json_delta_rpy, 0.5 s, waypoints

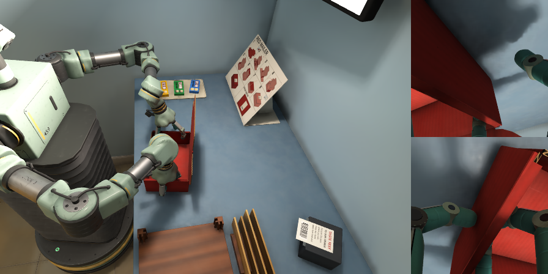R 525 -132 37, -5 5 -100, 6 100 4, 10, tips 0 -12 132, 9 10 132, -7 11 132. L 529 120 48, 34 -3 -94, -6 100 -5, 81, tips 0 51 147, 46 -20 146, -38 -23 146. Base. Camera 651 -631 870, 1 67 -74, 100 4 5

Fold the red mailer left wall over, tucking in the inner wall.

{"right": {"position": {"x": 0.9, "y": -3.2, "z": -0.8}, "rotation": {"roll": 0.0, "pitch": 0.0, "yaw": -0.2}, "grip": 0.06, "thumb": {"thumb_x": 0.0, "thumb_y": 0.7, "thumb_z": -0.1}, "index": {"index_x": 3.0, "index_y": -7.6, "index_z": 0.5}, "middle": {"middle_x": -6.0, "middle_y": -7.9, "middle_z": 0.9}}, "left": {"position": {"x": -0.5, "y": -2.1, "z": 0.5}, "rotation": {"roll": 0.8, "pitch": 0.0, "yaw": -1.1}, "grip": 0.59, "index": {"index_x": 1.8, "index_y": 3.2, "index_z": 0.5}, "middle": {"middle_x": -6.7, "middle_y": 4.6, "middle_z": 0.2}}}
